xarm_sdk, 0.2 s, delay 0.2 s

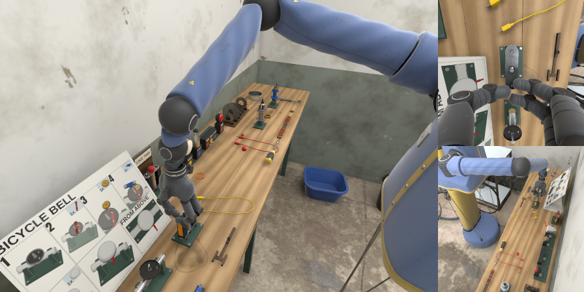R 693 174 114, 0 0 -100, -100 1 0, 0, tips 0 -12 160, 15 13 162, -15 8 160. Base. Camera 333 610 736, 39 -75 -54, -88 -47 2
arm.set_servo_cartesian([693.3, 173.9, 114.2, -179.9, 0.1, -90.3])
arm.set_gripper_position(0)
arm.move_thumb(0.0, -12.1, 160.0)
arm.move_index(15.2, 12.8, 161.7)
arm.move_middle(-15.2, 8.1, 160.1)
base.move(0.0, 0.0, 0.0)

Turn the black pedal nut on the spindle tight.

arm.set_servo_cartesian([699.7, 170.9, 113.3, -180.2, 0.2, -136.2])
arm.move_thumb(0.0, -5.0, 155.3)
arm.move_index(15.2, 6.9, 156.9)
arm.move_middle(-15.2, 5.6, 157.1)
